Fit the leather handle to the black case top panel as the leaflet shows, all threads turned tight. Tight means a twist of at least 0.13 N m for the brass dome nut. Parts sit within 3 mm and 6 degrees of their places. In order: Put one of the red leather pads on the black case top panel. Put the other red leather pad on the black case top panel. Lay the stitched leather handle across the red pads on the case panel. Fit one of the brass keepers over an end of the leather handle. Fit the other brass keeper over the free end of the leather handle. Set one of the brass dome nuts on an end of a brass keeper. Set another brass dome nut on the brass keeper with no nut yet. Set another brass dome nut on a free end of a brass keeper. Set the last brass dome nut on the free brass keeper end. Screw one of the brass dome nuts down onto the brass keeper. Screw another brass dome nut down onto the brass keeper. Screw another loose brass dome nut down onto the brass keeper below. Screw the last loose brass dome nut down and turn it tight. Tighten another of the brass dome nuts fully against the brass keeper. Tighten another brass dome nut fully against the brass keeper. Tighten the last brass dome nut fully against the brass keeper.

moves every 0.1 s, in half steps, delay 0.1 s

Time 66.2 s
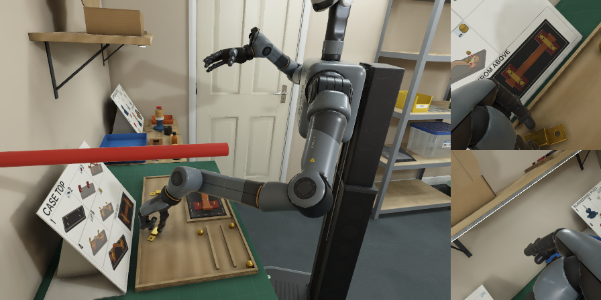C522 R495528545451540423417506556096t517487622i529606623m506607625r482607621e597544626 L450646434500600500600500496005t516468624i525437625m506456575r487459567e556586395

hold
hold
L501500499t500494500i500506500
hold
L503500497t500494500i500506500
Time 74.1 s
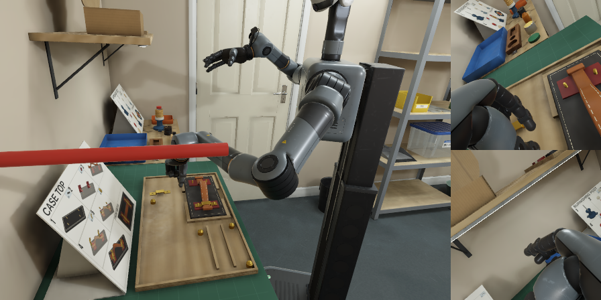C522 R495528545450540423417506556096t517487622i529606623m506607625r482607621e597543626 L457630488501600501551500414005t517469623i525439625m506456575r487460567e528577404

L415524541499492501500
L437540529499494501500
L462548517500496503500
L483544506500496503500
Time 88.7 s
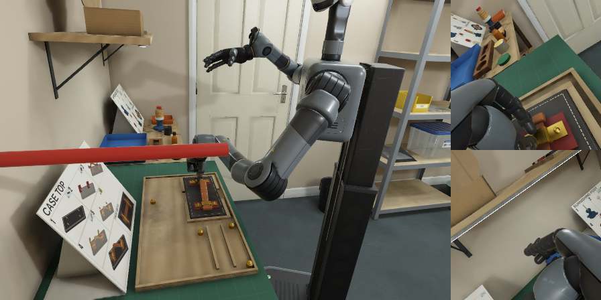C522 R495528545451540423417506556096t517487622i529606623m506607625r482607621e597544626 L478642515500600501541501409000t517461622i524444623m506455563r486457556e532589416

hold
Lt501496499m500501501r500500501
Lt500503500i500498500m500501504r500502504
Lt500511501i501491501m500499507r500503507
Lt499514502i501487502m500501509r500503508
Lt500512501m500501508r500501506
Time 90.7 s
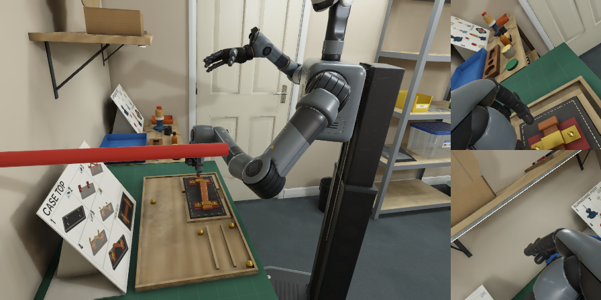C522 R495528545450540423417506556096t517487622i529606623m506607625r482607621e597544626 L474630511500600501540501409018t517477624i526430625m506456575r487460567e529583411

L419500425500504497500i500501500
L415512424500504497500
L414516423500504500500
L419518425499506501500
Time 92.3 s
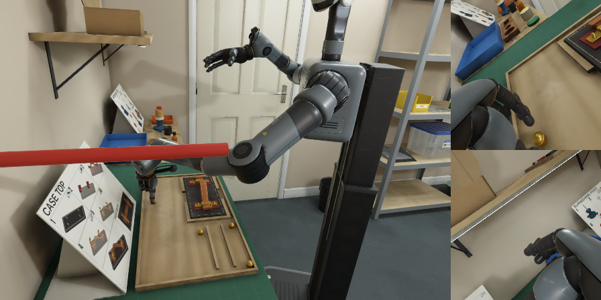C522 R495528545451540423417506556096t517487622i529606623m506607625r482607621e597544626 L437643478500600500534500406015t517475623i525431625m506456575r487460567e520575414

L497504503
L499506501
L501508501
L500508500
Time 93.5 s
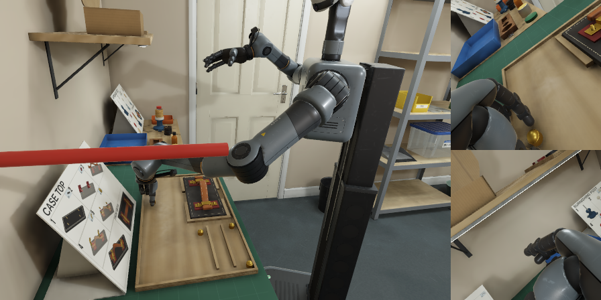C522 R495528545451540423417506556096t517487622i529606623m506607625r482607621e597544626 L437648478500600500534500406015t517475623i525431625m506456575r487460567e519576417

L500504500
L501506499
L500508500
L500500500
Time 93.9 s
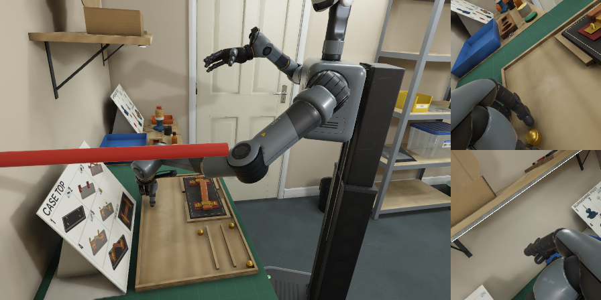C522 R495528545450540423417506556096t517487622i529606623m506607625r482607621e597544626 L437648478500600500534500406015t517475623i525432625m506456575r487460567e519577417

hold
hold
hold
hold
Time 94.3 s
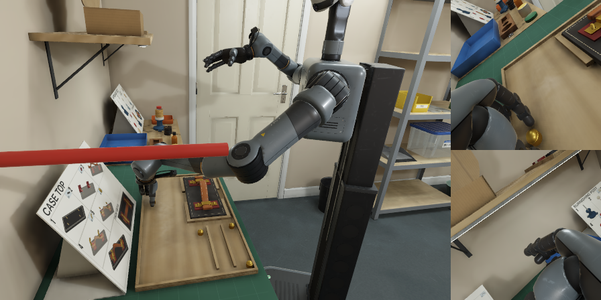C522 R495528545451540423417506556096t517487622i529606623m506607625r482607621e597544626 L437648478500600500534500406015t517475623i525432625m506456575r487460567e519577417

hold
L501500499t500497500i500505500
hold
Lt499497501i499506500
Lt499497500i499506499
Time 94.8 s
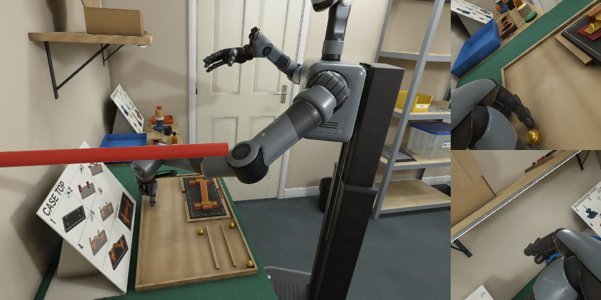C522 R495528545451540423417506556096t517487622i529606623m506607625r482607621e597544626 L437648478500600500534500406010t517473623i525436625m506456575r487460567e519577417

Lt500496500i500506500
Lt500495500i499506500
Lt500499500i500501500
L501502499t501495499i500504498m500500499r500500499
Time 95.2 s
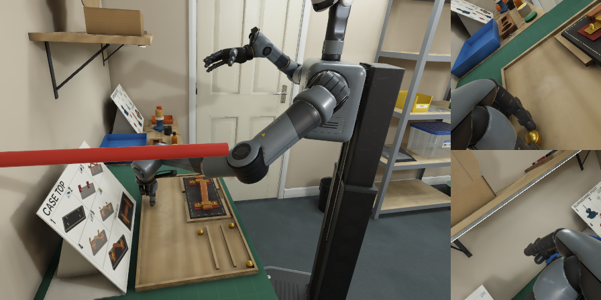C522 R495528545450540423417506556096t517487622i529606623m506607625r482607621e597544626 L437648478500600500534500406006t516471624i525440626m506456575r487460567e519577417

Lt501491497i499508496m500500497r500500497
Lt501490497i499510496
Lm500500497r500500497
Lt502490498i499511497m500500497r500500497
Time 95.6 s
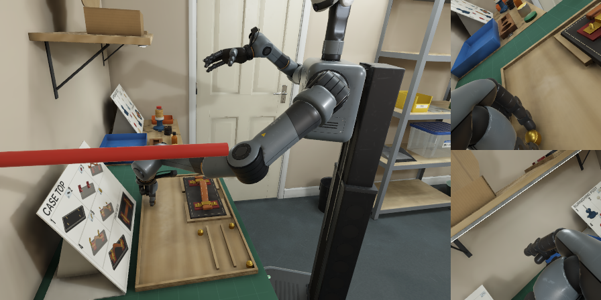C522 R495528545451540423417506556096t517487622i529606623m506607625r482607621e597544626 L437648478500600500534500406005t515469623i525440625m506456572r487460564e520577417

Lm500500497r500500497
L500494500m500500497r500500497
L500482500
L513470498500498500500m500500497r500499497
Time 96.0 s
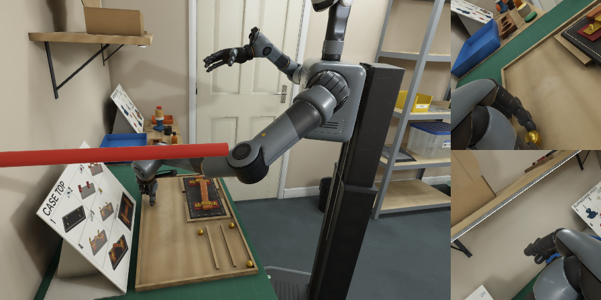C522 R495528545451540423417506556096t517487622i529606624m506607625r482607621e597544626 L437646478500600500534500406005t515470624i525441625m506456568r487460560e520576416

L532462495500494500500
L555462491500488500500t503489497m500500497r500499498
L577468487500482500500
L596474482500478500500m500499498r500499499
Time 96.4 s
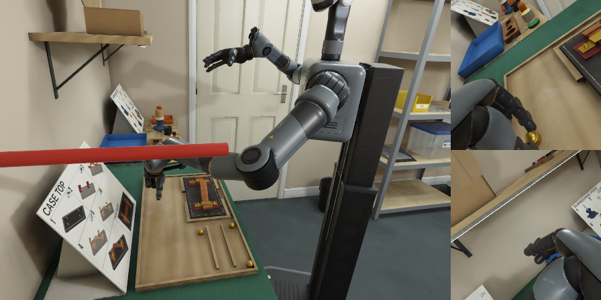C522 R495528545451540423417506556096t517487622i529606623m506607625r482607621e597544626 L449639476500600500543500410004t515469624i525441625m506456565r487459558e529575403

L604478482500474500500
L607482485501474499500
L600486486503476500500
L586498487500482500500
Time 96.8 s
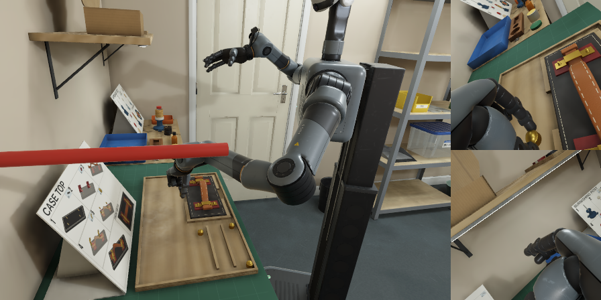C522 R495528545451540423417506556096t517487622i529606623m506607625r482607621e597544626 L471634472499600501559501419005t516469623i525441625m506455564r487458557e547575389

L566512488499488499500
L542524493501492499500
L518528498
L504522501
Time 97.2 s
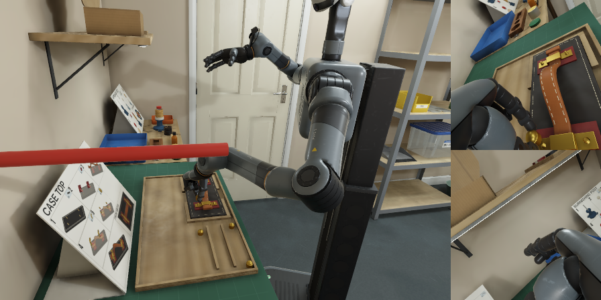C522 R495528545451540423417506556096t517487622i529606623m506607625r482607621e597544626 L481638471500600501564501423005t516469623i525441625m506455564r487458557e556576386

L500510500
hold
hold
L500500500
L496502499499502499500
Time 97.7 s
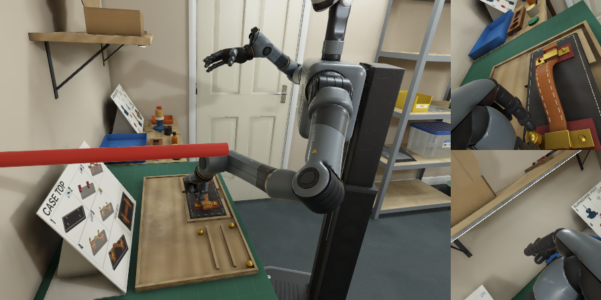C522 R495528545450540423417506556096t517487622i529606623m506607625r482607621e597544626 L481639471500600501564501423005t516469623i525441625m506455564r487458557e556577387

L496504499
L497504500t504490497m500500499r500499499
L500504500
L500504500
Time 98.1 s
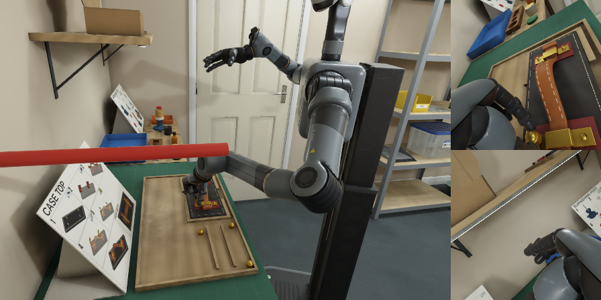C522 R495528545451540423417506556096t517487622i529606623m506607625r482607621e597544626 L481640471500600500563500423005t517469623i525441625m506455563r486457556e555577387

L500506500
L500506500
L500506500
L500504500
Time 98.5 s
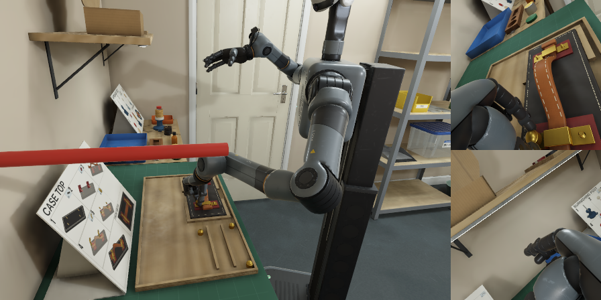C522 R495528545451540423417506556096t517487622i529606623m506607625r482607621e597544626 L481642470500600500564500423005t517470623i525441625m506455563r486457556e555577387

L500506500
L500508500
L500498500
L500498500
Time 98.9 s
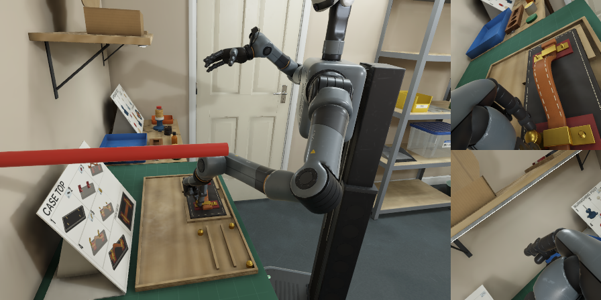C522 R495528545450540423417506556096t517487622i529606623m506607625r482607621e597544626 L481642470500600500564500423006t517470623i525441625m506455563r486457556e555577387

hold
hold
hold
hold
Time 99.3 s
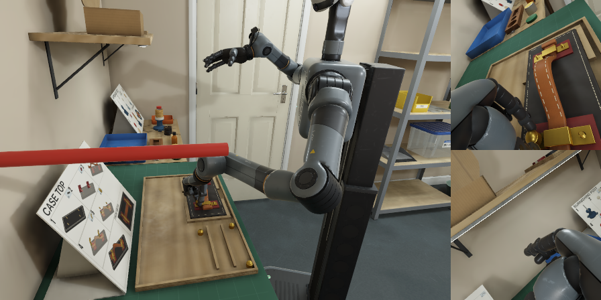C522 R495528545451540423417506556096t517487622i529606623m506607625r482607621e597544626 L481642470500600500564500423006t517470623i525441625m506455563r486457556e555577387

L500502500500506500500
L501502501500534500500
L501502501500562500500
L501504501500570500500
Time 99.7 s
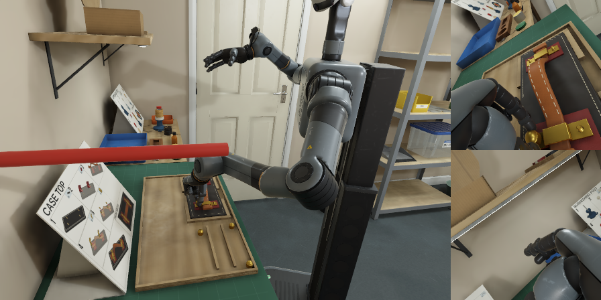C522 R495528545450540423417506556096t517487622i529606623m506607625r482607621e597544626 L481642471500600500543500410006t517470623i525441625m506455563r486457556e548571386

L501502501500566500500
L501502501500540497500
L501502499t501489498i499510496
L501502499
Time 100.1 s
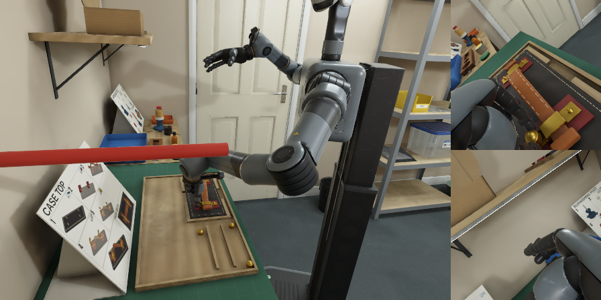C522 R495528545450540423417506556096t517487622i529606623m506607625r482607621e597544626 L481642471500600500513500401006t517470623i525441625m506455563r486457556e540566387

L501502499500500500500
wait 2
L500500500t502493498i500508497
Lt501498499i500502499
L499502499t500501500i500499500
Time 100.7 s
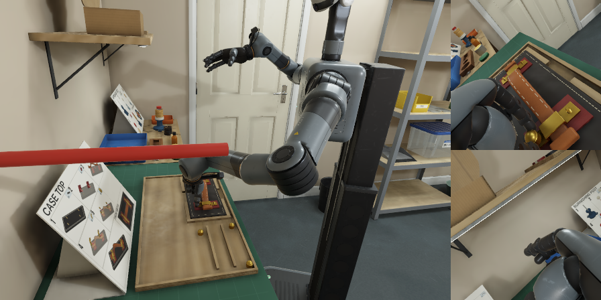C522 R495528545451540423417506556096t517487622i529606623m506607625r482607621e597544626 L481642471500600500513500401006t516470624i525440625m506455563r486457556e540566387

Lt500501500i500499500
Lt500502500i500499500
Lt500503500i500498500
Lt500506500i500493500m500501502r500501502
Lt501504500i501492500m500500506r500502506
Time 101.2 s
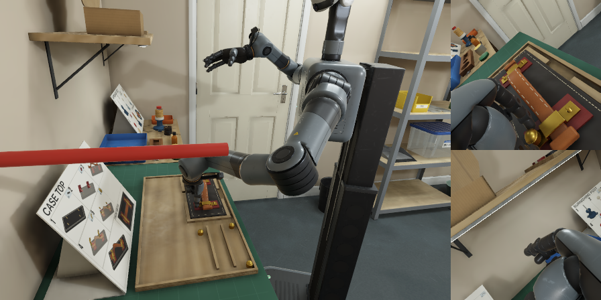C522 R495528545451540423417506556096t517487622i529606623m506607625r482607621e597544626 L481642471500600500513500401012t516474624i525436625m506455563r486457556e540566387

Li501495500m500499507r500503506
Lm500500506r500502506
Lm500500505r500500505
L501498501m500501504r500500504
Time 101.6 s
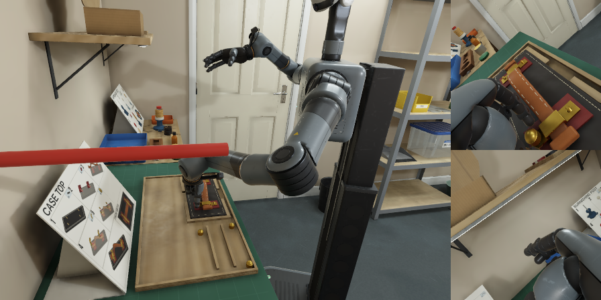C522 R495528545451540423417506556096t517487622i529606623m506607625r482607621e597544626 L481642471500600500513500401016t517476624i525431625m506456572r487460564e540566387

L501494501
L501484499m500500502
L500472497m500500501
L501458496
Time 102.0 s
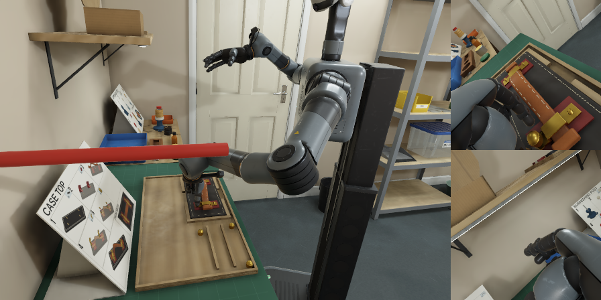C522 R495528545451540423417506556096t517487622i529606623m506607625r482607621e597544626 L481639471500600500513500401016t517476624i525431625m506456575r487460566e541564386

L502450486
L507460457
L511478429500502500500
L514502409500504500500
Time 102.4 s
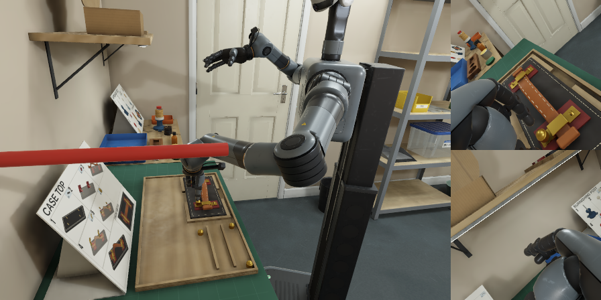C522 R495528545451540423417506556096t517487622i529606623m506607625r482607621e597544626 L482630462499600500512500401016t517476624i525431625m506456575r487460566e545555380

L516518403501504499500
L514528409501504499500
L511532420
L509534440499502499500
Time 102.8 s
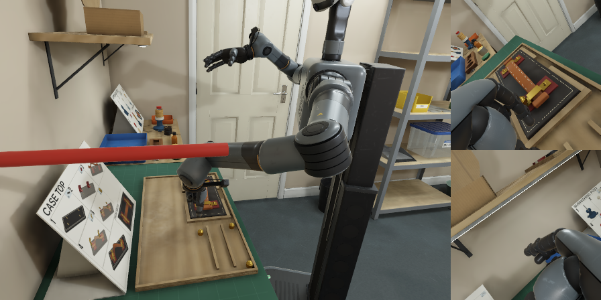C522 R495528545451540423417506556096t517487622i529606623m506607625r482607621e597544626 L485636442499600501510501400016t517476624i525431625m506456575r487460566e552548376

L507534457499502499500
L503530479
L503522494
L501512499
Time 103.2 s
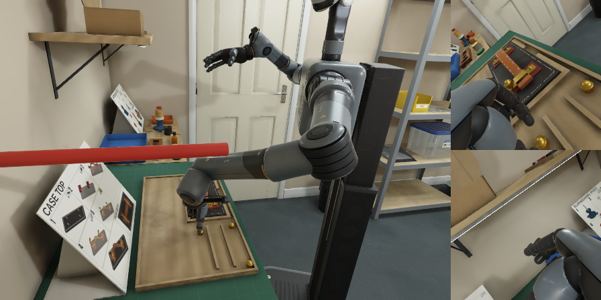C522 R495528545451540423417506556096t517487622i529606623m506607625r482607621e597544626 L486642437500600500509500400016t517476624i525431625m506456575r487460566e553551376

L500504500
hold
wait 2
L497502503
L496504504
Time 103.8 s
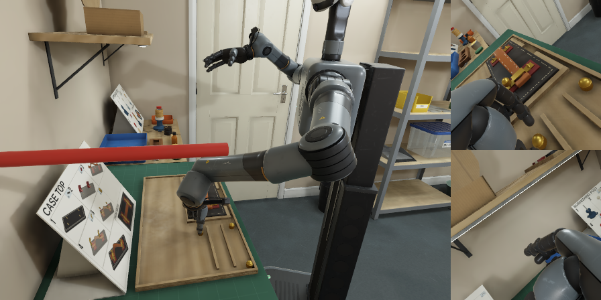C522 R495528545450540423417506556096t517487622i529606623m506607625r482607621e597544626 L486643437500600500509500400016t517476624i525431625m506456575r487460566e553551376

L497508503
L500510500
L500510500
L500512500
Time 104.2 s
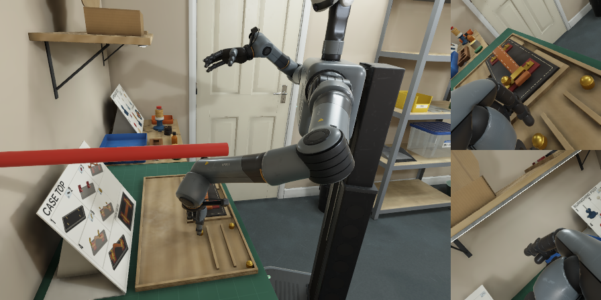C522 R495528545450540423417506556096t517487622i529606623m506607625r482607621e597544626 L486645437500600500509500400016t517476624i525431625m506456575r487460566e553553377

L500512500
L500510500
L500508500
L500506500
